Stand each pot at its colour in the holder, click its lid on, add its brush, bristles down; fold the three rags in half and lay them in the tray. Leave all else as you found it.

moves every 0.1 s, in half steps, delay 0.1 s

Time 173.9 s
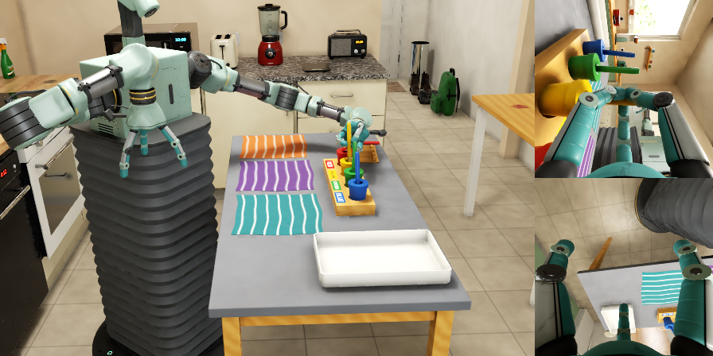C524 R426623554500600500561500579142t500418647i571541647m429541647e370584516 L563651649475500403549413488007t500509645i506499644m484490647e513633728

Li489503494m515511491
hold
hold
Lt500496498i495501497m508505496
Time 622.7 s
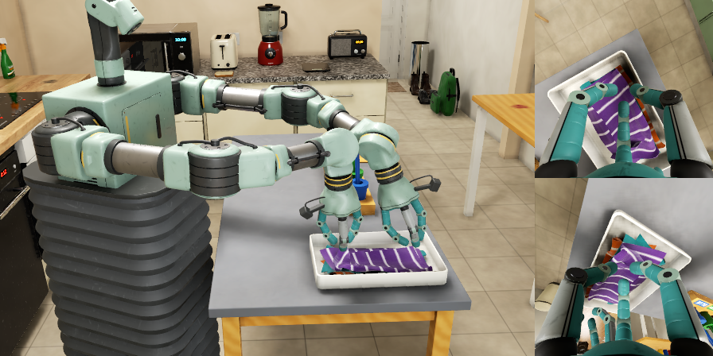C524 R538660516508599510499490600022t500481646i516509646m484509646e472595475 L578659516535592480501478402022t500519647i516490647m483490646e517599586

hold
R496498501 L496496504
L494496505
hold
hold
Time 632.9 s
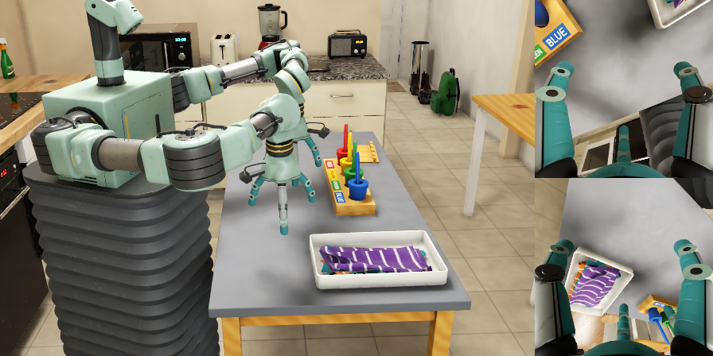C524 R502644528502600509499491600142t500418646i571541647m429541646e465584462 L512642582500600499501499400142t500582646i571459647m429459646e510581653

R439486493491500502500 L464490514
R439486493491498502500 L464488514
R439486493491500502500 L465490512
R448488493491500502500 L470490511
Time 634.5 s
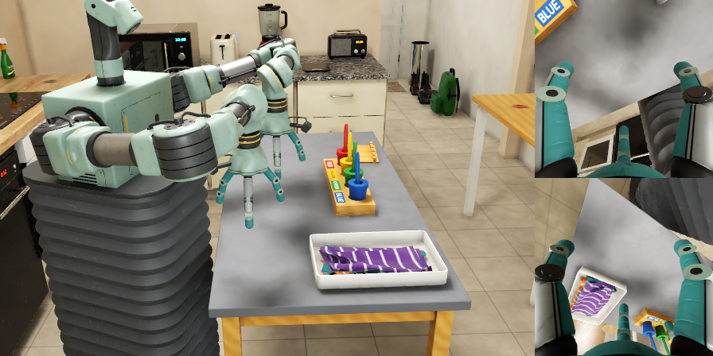C524 R486641526500600500499500600142t500418646i571541647m429541646e462580460 L503640586500600499501499400142t500582646i571459647m429459646e508581656

hold
hold
hold
hold
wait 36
done
